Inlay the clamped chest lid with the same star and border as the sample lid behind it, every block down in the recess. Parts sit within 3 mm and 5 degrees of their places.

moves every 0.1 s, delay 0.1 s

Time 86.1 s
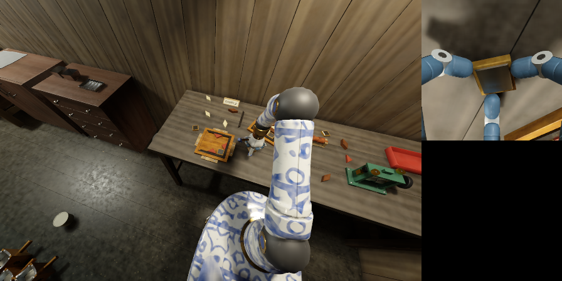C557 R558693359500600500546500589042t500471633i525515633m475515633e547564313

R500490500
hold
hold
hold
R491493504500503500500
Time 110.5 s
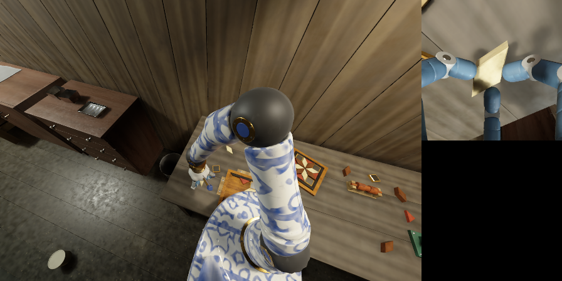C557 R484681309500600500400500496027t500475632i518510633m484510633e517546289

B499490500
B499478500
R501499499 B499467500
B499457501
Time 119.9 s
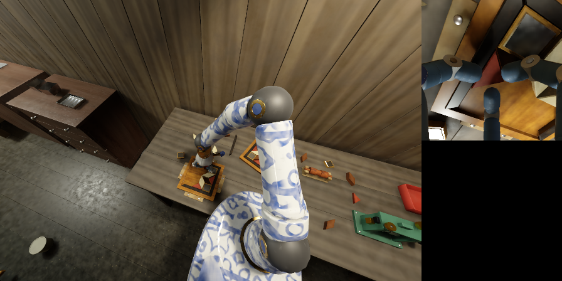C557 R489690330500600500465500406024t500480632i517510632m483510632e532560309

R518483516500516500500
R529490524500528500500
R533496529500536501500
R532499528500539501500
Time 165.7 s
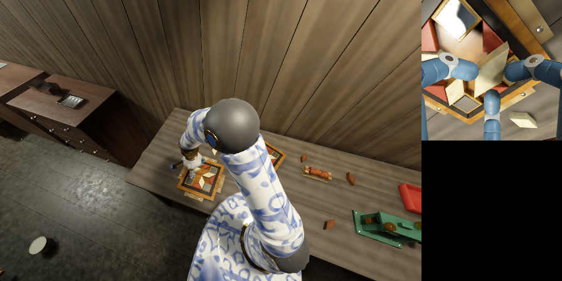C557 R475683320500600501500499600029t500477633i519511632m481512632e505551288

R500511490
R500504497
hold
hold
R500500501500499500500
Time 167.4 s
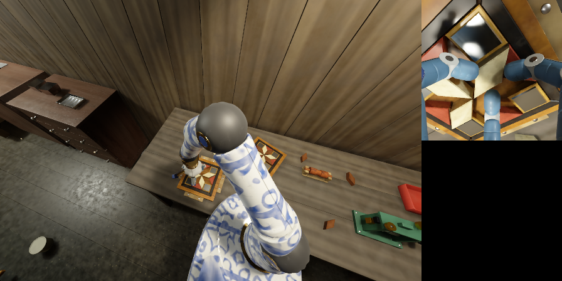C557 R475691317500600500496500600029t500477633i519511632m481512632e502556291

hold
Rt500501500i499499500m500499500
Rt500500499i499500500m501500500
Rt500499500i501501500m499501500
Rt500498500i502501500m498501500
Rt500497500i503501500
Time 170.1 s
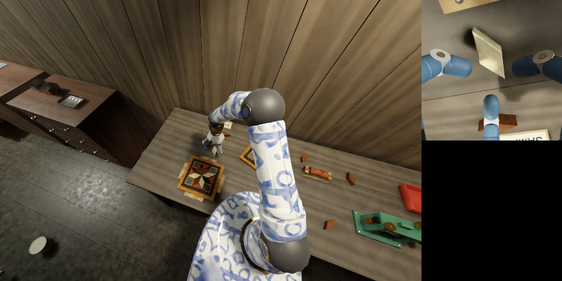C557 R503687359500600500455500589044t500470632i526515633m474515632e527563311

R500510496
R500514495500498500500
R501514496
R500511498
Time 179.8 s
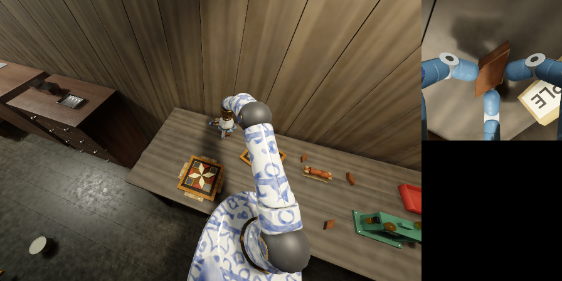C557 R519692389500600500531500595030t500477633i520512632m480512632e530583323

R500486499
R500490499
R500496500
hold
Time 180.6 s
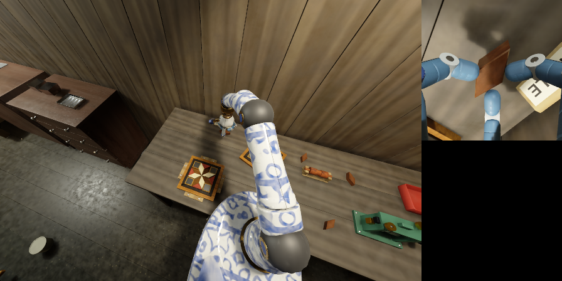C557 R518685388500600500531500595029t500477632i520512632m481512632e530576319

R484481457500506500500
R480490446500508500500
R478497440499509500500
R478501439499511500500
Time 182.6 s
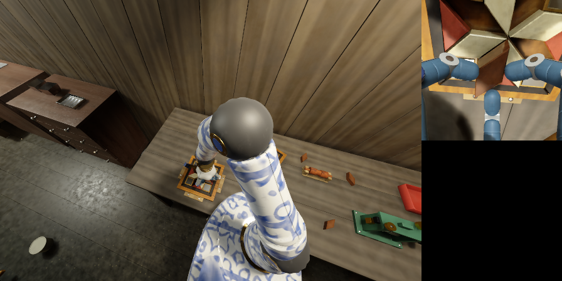C557 R492684311500600500568500573029t500477633i520512632m481512632e509547284

R501502501
R500503501
R500504500
R500505500
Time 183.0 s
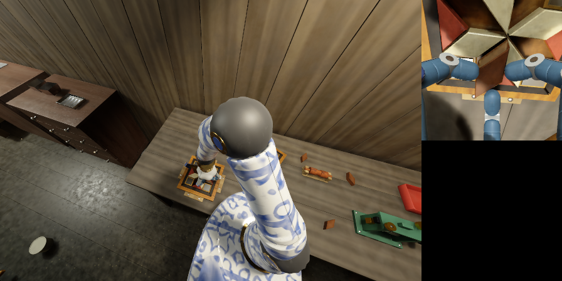C557 R492685311500600500568500573029t500477633i520512632m481512632e508548285

R500506500
R500507500
R500508500
R500507500i499498499m500499500
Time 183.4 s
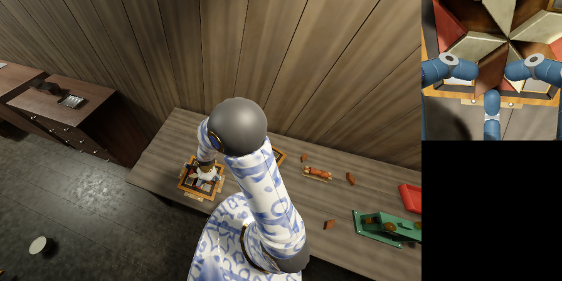C557 R492688311500600500568500573029t500477633i520511632m481511631e507550287

R501504501
hold
R500500500
hold
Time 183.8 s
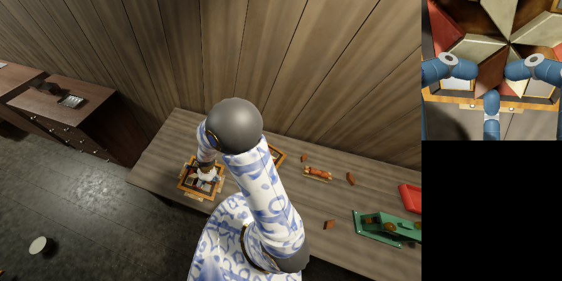C557 R492690312500600500568500573029t500477633i520511632m481511632e506550288

hold
Rt500502499i500499499
Rt500499500i500499500
Ri501500500m499501500
Rt500498500i502501500m498501500
Rt500498500m497502500
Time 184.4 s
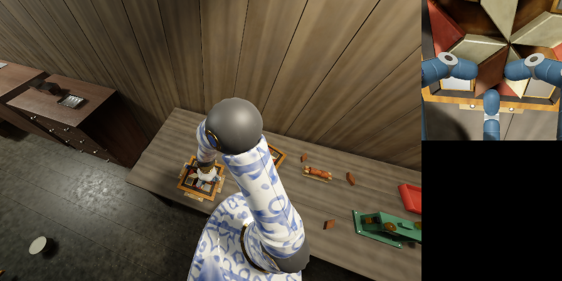C557 R492690312500600500568500573030t500476633i520511632m481511632e506550287

Rm498501501
Ri501501501m498501501
hold
R500497500
R500493500
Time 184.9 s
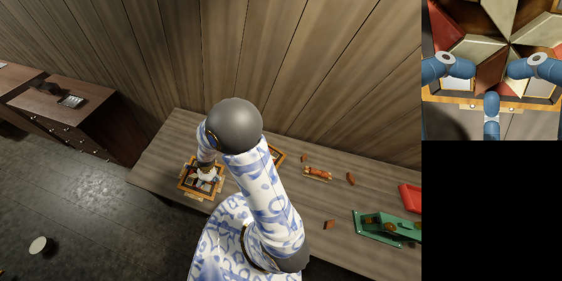C557 R492690312500600500568500573035t500474633i522513633m478513632e507550287

R505488502t500496500i504502500m496502500
R513483506500499501500
R528485512500496500500m497502500
R546491520500493500500
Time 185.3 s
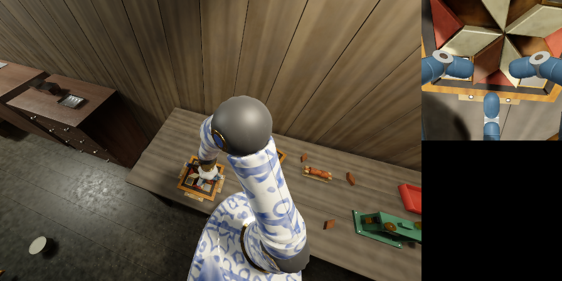C557 R496684313500600500567500574042t500471633i525514633m475514632e513546286

R557497525500491500500t500499500
R563499526500489499500
R564500525500488499500
R564500523500487499500
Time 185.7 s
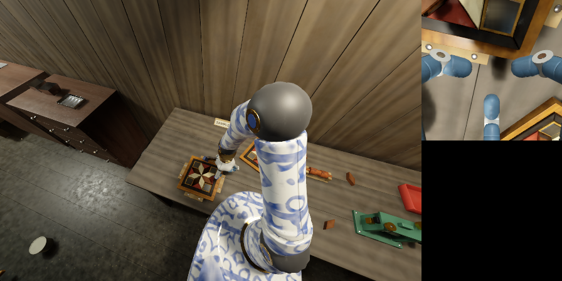C557 R520683323500600500556500583044t500470633i526515633m474515633e530545293

R565500520500486499500
R567500516500485499500
R568500511500484499500
R568499506500484499500
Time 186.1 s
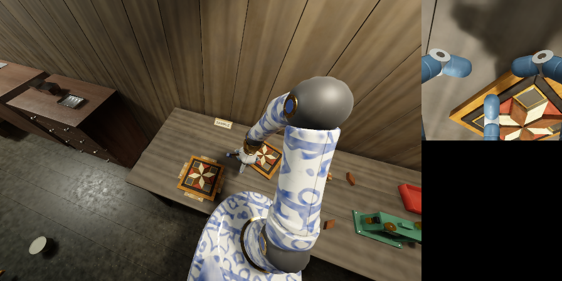C557 R547683331500600500537501593044t500470633i526515633m474515633e550547296

R567499499501484499500
R566500491500483499500
R564500482500483499500
R561500473500483500500
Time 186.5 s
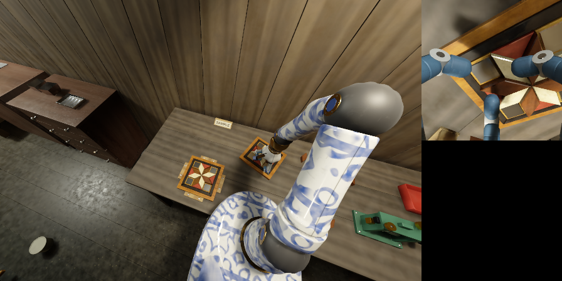C557 R575683330500600500513500599044t500470633i526515633m474515633e568548291

R557499464500483500500
R553499457500483499500
R548500452500484499500
R543500448499485499500
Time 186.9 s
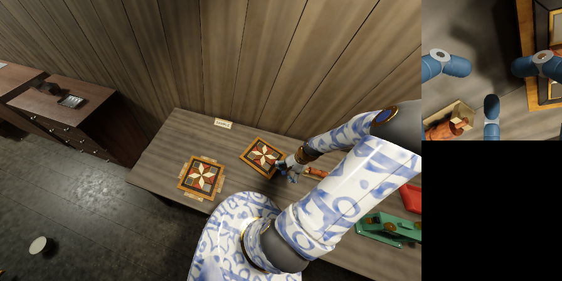C557 R598683315499600501488499599044t500470633i526515633m474515633e583548278

R540500445499485499500
R536500443499485499500
R534500441499487500500
R532499440499488500500
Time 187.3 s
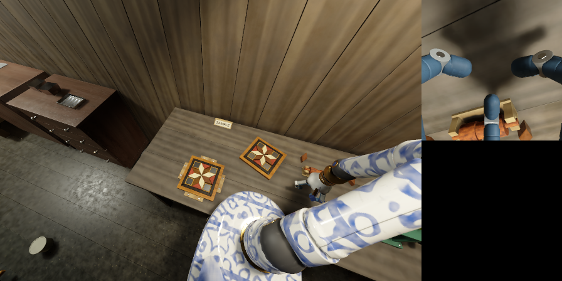C557 R615683291500600500467500594044t500470633i526515633m474515633e592547261

R530500441499489500500
R526501445499491499500
R521504455499494499500
R515508469499496500500
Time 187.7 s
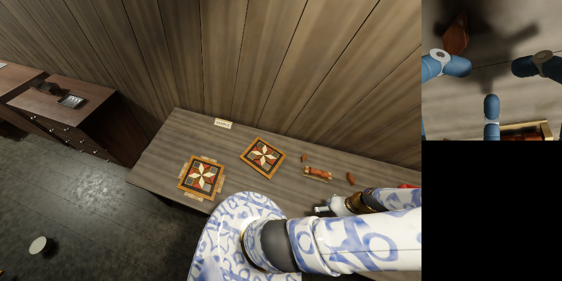C557 R627683268500600500453500588044t500470633i526515633m474515633e596549245

R509508482
R504504493500499499500
hold
hold
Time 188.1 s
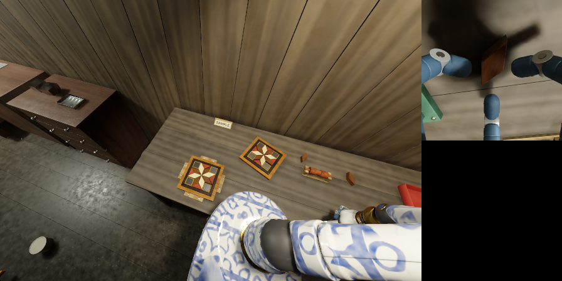C557 R630686261500600500450500587044t500470633i526515633m474515633e598550242

hold
R500505502500498500500
R500511503500496500500
R500514504500495500500
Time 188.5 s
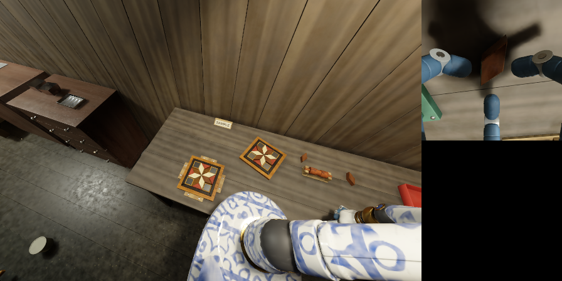C557 R630687262500600500449500586044t500470633i526515633m474515633e600552243

R500514504500496500500
R499511502
R500507500500499500500
hold
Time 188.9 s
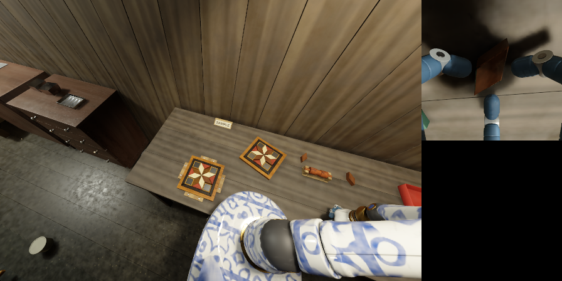C557 R630692263500600500445500583044t500470633i526515633m474515633e603555245

hold
Rt500501500i497499500m502499500
Rt500506500i492496500m507496500
Rt500512500i490494500m510494500
Rt500503499i498499498m502499499
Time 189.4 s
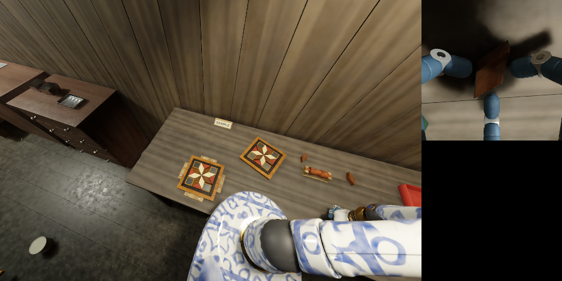C557 R630693263500600500444500583036t500473633i522513633m478513633e603555245

Rt500502499i498499498m502499498
Rt500502499i498498498m502498498
Rm502499499
R500497500
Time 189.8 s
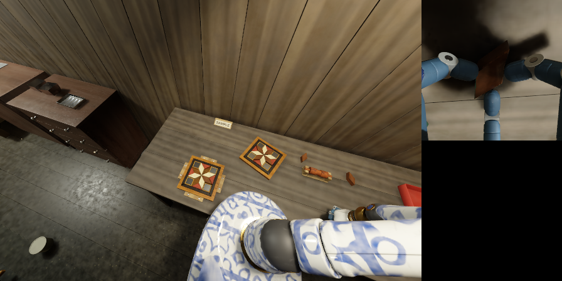C557 R630693263500600500444500583030t500477632i519511632m480512632e603555245

R500494500t500502499
R500489500i498498499m502498499
R500486500
R499490500
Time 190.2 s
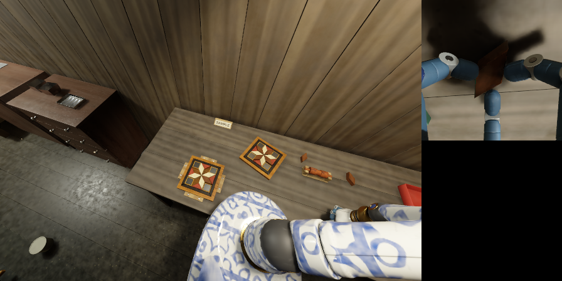C557 R630689263500600500444500583029t500477633i519511632m481512632e600552244

hold
hold
hold
R494493511
R485487524
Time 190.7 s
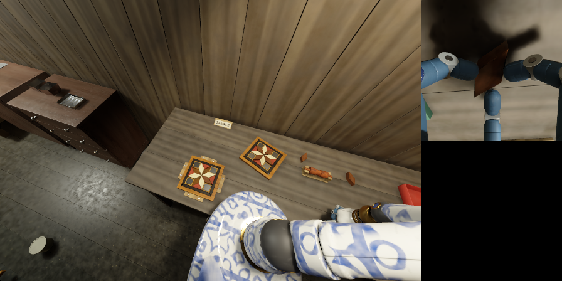C557 R630688263500600500444500583029t500477633i518511632m481512632e599551244

R474487539500499500500
R466492550500498500500
R462494556500498500500
R460494557500498501500
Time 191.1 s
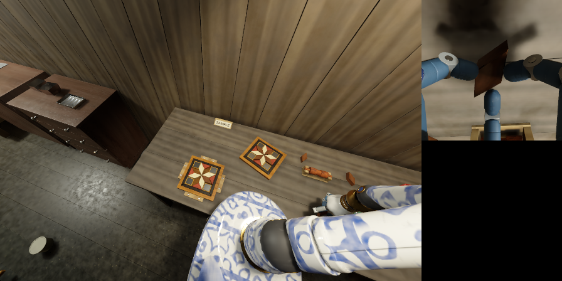C557 R618683281501600500443500582029t500477633i518511632m481512632e591546258

R458493555500498501500t500503499m500498500
R456493554501497500500
R453494551501497500500
R450494548501497501500
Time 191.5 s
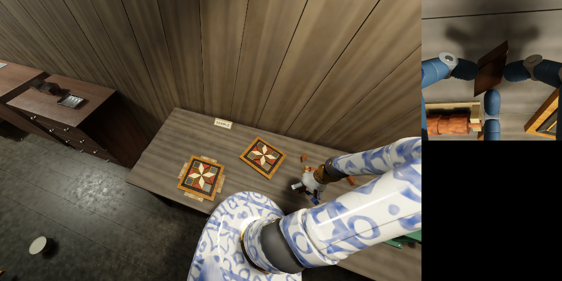C557 R600680303501600500440501580029t500477633i518511632m481511632e582545272

R447495544501497501500
R444496541501497501500e478500524
R440498535500497501500e476501523
R437499528500497501500e472501522
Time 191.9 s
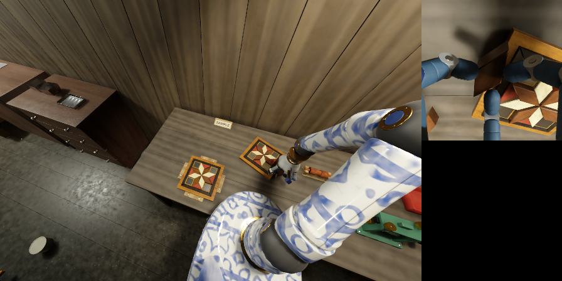C557 R577678321500600500437500578029t500477633i518511632m481511632e571545283

R434500520501497500500e469500519
R432499513501497500500e467500516
R431500506501497501500e465499512
R431500500500497501500
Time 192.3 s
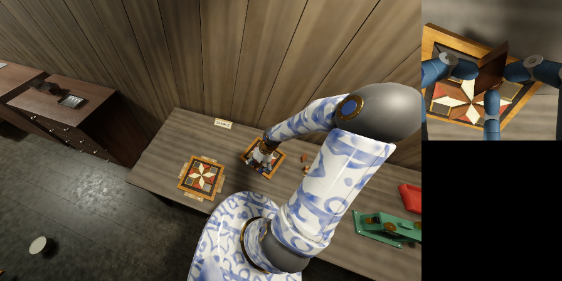C557 R549678329501600500433501575029t500477633i518511632m481511632e556544291

R431500493500497501500
R432500488500497501500
R432500484500497501500
R433500482500497501500
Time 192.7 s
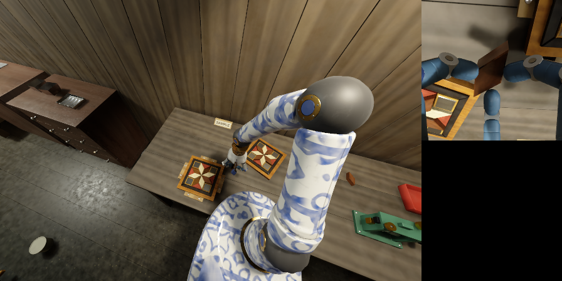C557 R520678325501600500430501572029t500477633i518511632m481511632e540544293

R434500479
R435500477500498501500
R439501478500498501500
R446504480500498501500
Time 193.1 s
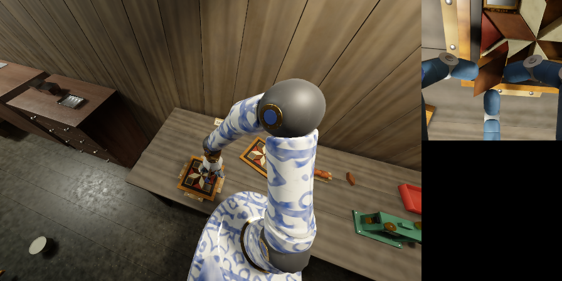C557 R492678316501600500428501570029t500477633i518511632m481511632e523546291

R461510485
R477514491
R491510496
R498503499
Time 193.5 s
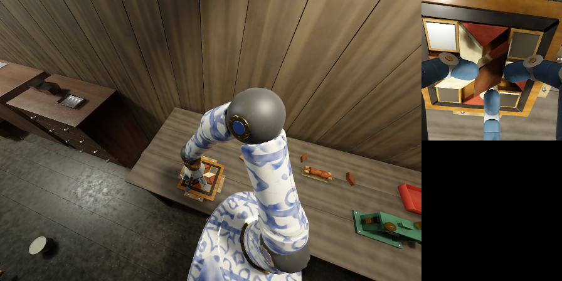C557 R478683311501600500427501569029t500477633i518511632m481511632e514550292

hold
hold
R500500499500499501500
R499500498500498501500
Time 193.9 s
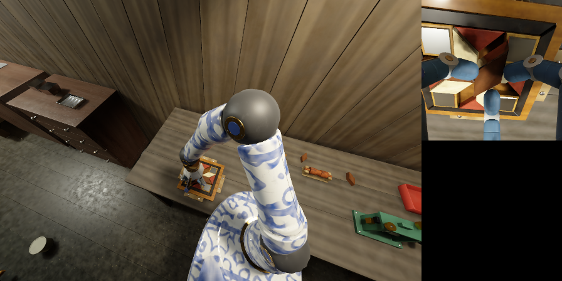C557 R478683311500600500427500569029t500477633i518511632m481511632e514550292

R499501499t500503498i500498500
R500502500
R501503500
R501504500
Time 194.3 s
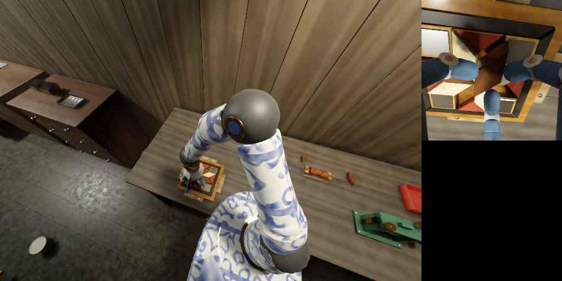C557 R478684310499600500426500567029t500477633i518511633m481511632e514550292

R501505501
R500506501
R500510500
R500512500
